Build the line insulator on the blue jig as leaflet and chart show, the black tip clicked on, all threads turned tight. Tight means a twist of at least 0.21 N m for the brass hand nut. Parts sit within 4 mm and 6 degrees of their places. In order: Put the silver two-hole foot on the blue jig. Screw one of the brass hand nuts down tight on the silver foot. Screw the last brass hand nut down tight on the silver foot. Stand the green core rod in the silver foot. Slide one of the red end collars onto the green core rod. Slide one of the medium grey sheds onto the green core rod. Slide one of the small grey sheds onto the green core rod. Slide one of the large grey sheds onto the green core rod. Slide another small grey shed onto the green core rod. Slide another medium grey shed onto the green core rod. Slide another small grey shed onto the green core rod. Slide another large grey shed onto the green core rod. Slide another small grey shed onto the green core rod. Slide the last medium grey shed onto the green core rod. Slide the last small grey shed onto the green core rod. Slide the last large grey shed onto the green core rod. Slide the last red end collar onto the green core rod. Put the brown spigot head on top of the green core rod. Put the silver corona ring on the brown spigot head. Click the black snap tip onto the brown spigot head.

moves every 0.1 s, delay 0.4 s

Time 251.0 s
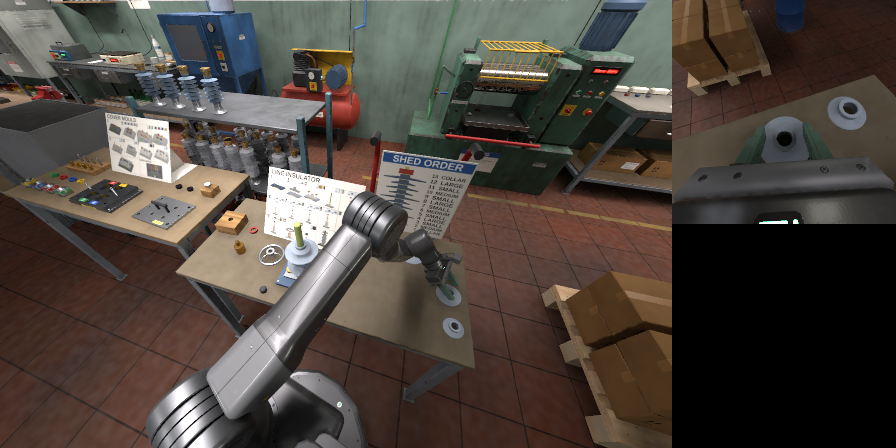C545 R603685348559571461445500416052e517580330 E438545

R499500500
R499499500500500500477
R499499499
hold
hold
hold
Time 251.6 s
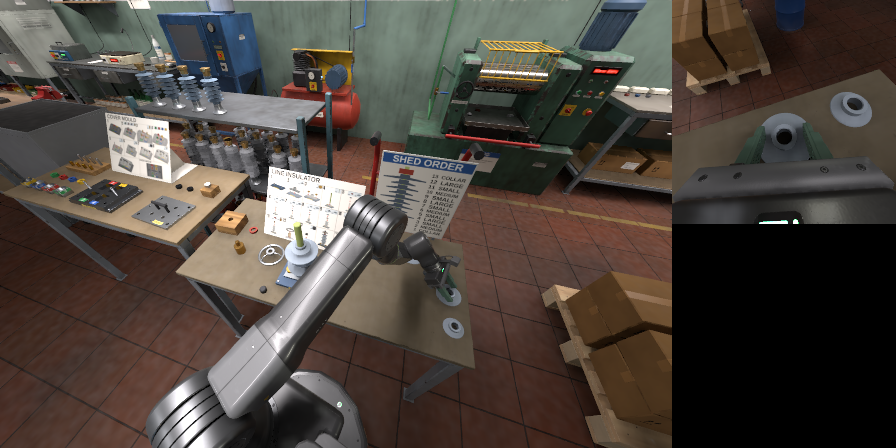C545 R603689349559571461445500416052e518583330 E438545

R499499500500500500494
hold
hold
hold
R498493500
R498486500
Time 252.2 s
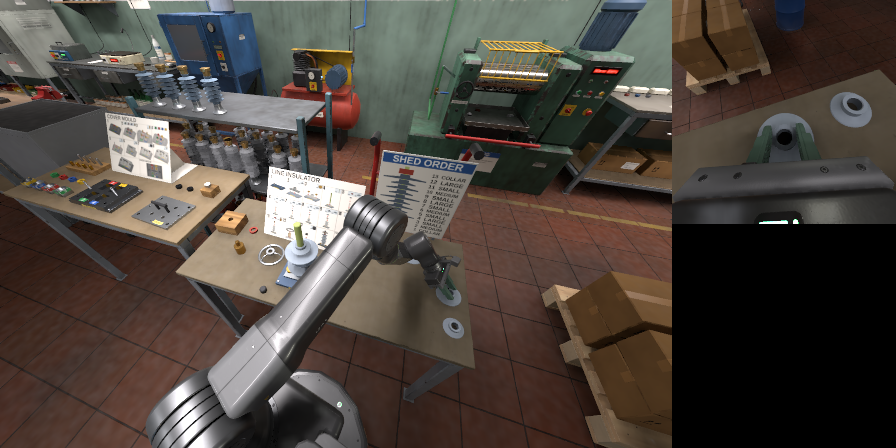C545 R603689348559571461445500416033e518583330 E438545

R496473500
R492463500
R479455502
R466453503500501500500
R456455505
R451460505
